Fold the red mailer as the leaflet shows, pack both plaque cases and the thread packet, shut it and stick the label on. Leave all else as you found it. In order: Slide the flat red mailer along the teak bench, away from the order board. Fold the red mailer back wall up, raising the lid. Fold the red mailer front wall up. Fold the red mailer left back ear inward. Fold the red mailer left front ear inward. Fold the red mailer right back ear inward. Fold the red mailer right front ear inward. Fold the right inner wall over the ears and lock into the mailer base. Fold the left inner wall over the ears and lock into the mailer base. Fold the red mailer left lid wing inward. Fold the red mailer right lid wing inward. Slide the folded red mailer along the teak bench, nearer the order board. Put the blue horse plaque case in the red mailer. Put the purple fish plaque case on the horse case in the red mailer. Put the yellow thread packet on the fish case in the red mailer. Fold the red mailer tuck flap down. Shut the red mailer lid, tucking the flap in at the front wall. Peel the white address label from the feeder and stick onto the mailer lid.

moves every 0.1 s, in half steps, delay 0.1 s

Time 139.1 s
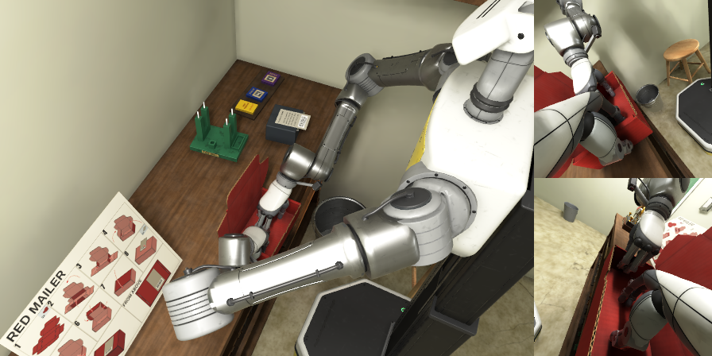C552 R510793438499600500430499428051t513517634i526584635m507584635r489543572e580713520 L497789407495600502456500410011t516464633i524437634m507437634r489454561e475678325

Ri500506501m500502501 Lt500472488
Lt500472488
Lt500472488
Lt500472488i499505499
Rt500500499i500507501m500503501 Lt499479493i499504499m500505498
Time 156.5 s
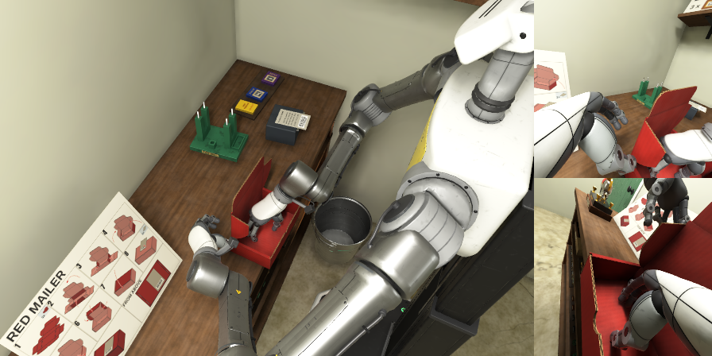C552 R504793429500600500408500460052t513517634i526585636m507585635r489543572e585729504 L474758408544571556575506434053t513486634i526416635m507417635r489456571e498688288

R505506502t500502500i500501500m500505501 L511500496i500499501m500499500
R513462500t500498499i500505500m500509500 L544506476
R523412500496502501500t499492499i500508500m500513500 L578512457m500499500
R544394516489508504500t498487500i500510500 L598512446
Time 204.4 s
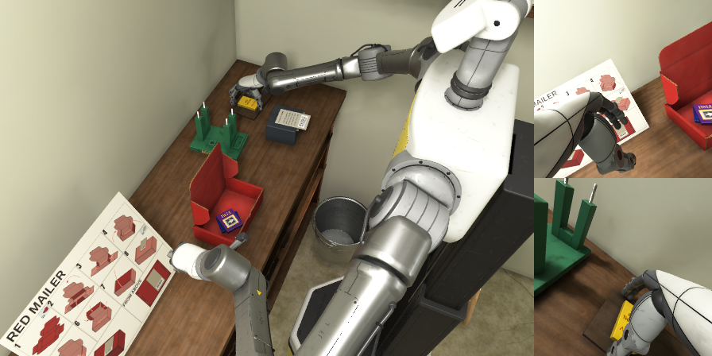C552 R485791569500600500407500536092t510497634i525605635m507605635r489544571e589713536 L459754381500598519590509458051t513483634i525415636m507416635r489457572e508682278

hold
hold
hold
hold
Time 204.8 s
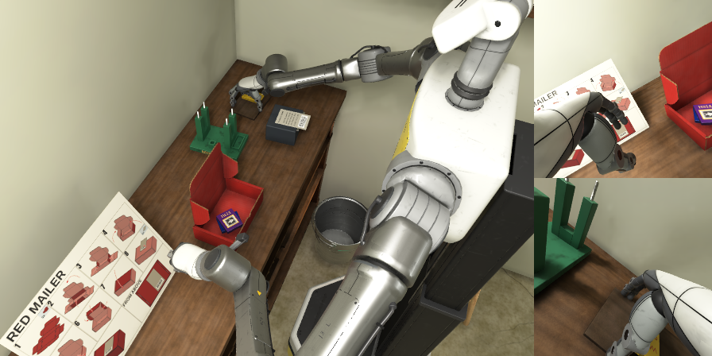C552 R485791569500600500407499536092t510497634i525605635m507605635r489544571e589714535 L459754380500598520590509458051t513483634i525415636m507416635r489457572e508682278

R503472503
R505446509e511470526
R513452531e510464528
R526478555e504470522
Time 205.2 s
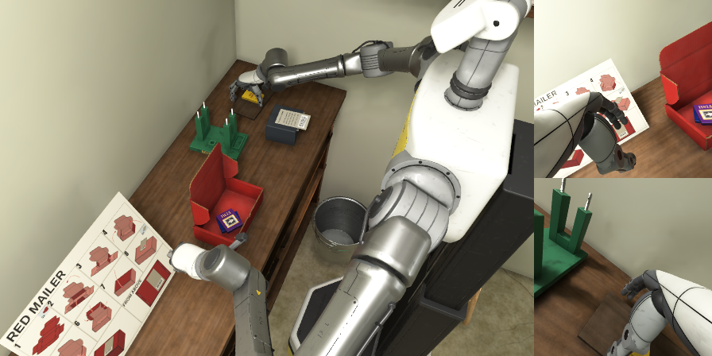C552 R485786570500600500407500536092t510497634i525605635m507605635r489544571e591711538 L459754381500598520590509458051t513483634i525415636m507416635r489457572e508682278

R528498562e495478515
R524512555e487486505
R514522533e482498496
R506528511e481508488
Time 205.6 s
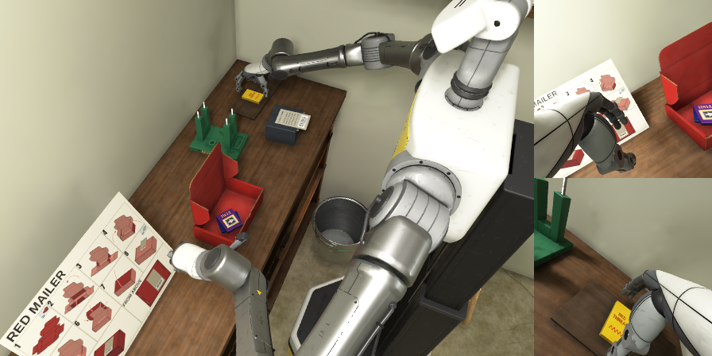C552 R491786583500600500407500536092t510497634i525605635m507605635r489544571e591706541 L459754381500598519590509458051t513483634i525415636m507416635r489457572e508682278

R502528499e482512485
R503522497e483510489
R503512497
hold
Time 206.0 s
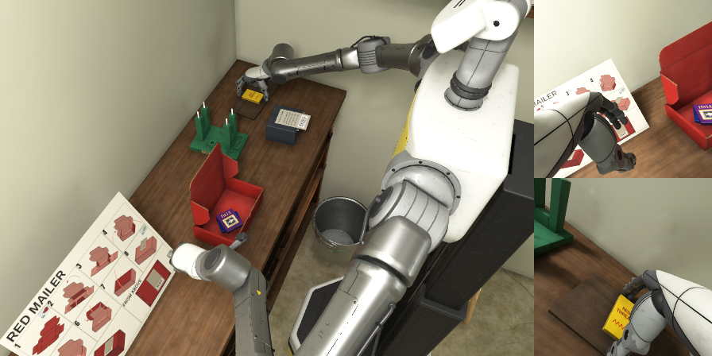C552 R491792583500600500407500536092t510497634i525605635m507606635r489544571e588708539 L459754381500598520590509458051t513483634i525415636m507416635r489457572e508682278

hold
R502498499t501503500i500496500m500496500
R502496499t501506500i500492500m500493500
Rt502509500i500490500m500490500
Rt502510500i500489500m499500500
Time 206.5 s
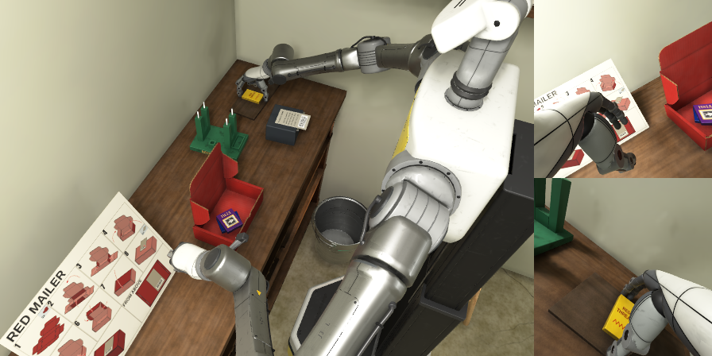C552 R491791583500600500407500536086t510500634i525601635m507603635r489544571e588708539 L459754381500598519590509458051t513483634i525415636m507416635r489457572e508682278

Rt502511500i500494500m500502500
Rt500501500i500499500m500499500
Rt500507500i500495500m500494499r500500499
Rt500514500i499490501m500490500r500500497
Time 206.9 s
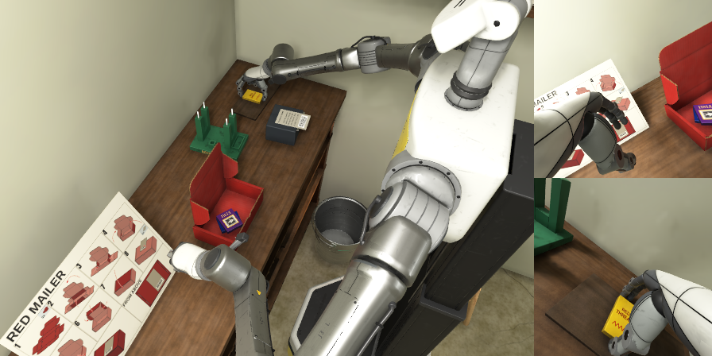C552 R491791583500600500407500536075t511507634i526596635m507602635r489544571e588708539 L459754381500598520590509458051t513483634i525415636m507416635r489457572e508682278

Rt501520499i499488500m500488499
Rt500519499i499488500r500500497
Rt501520498i499484499m500492499r500500497
Rt500520498r500500497
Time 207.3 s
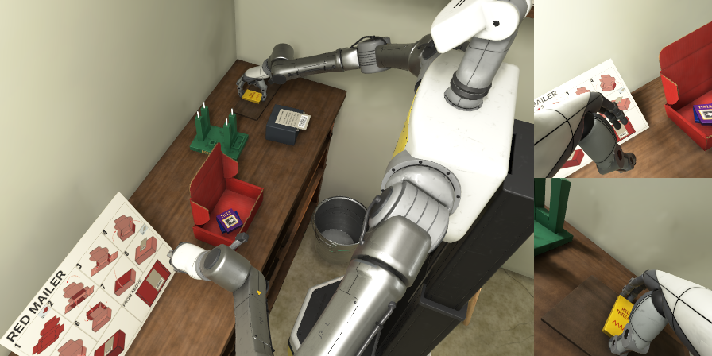C552 R491791583500600500407500536070t512509634i526595635m507596635r489544568e588708539 L459754381500598519590509458051t513483634i525415636m507416635r489457572e508682278

R502492499t500520498r500500497
R502460499t500520498r500501497
R503426497t500520498r500501497
R512410485501498502500t500520498r500501497
